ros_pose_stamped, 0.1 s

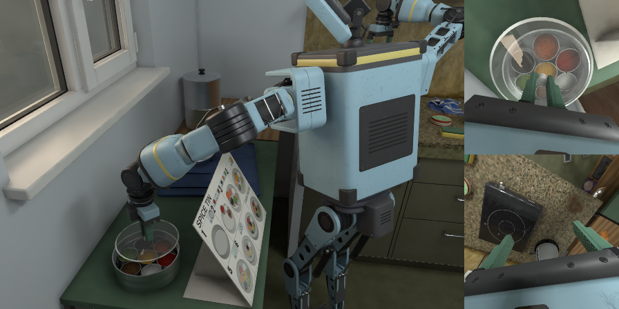R 354 -507 455, 0 0 -100, 0 100 0, 110. L 44 722 115, 0 0 -100, -99 -13 0, 18. Base. Camera -797 912 832, 77 -43 -48, -49 -87 0
right_pose: {position: {x: 0.3536, y: -0.5072, z: 0.4549}, orientation: {x: 0.001, y: 1.000, z: 0.000, w: 0.000}}
right_gripper: {position: 0.1100}
left_pose: {position: {x: 0.0437, y: 0.7222, z: 0.1152}, orientation: {x: 0.751, y: -0.661, z: -0.002, w: 0.002}}
left_gripper: {position: 0.0181}
base: {forward: 0.0000, left: 0.0000, turn_left: 0.000}

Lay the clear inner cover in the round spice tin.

right_pose: {position: {x: 0.3537, y: -0.5072, z: 0.4548}, orientation: {x: 0.001, y: 1.000, z: 0.000, w: 0.000}}
left_pose: {position: {x: 0.0291, y: 0.7338, z: 0.1119}, orientation: {x: 0.751, y: -0.661, z: -0.003, w: 0.002}}
left_gripper: {position: 0.0000}
base: {forward: -0.0001, left: 0.0001, turn_left: 0.000}
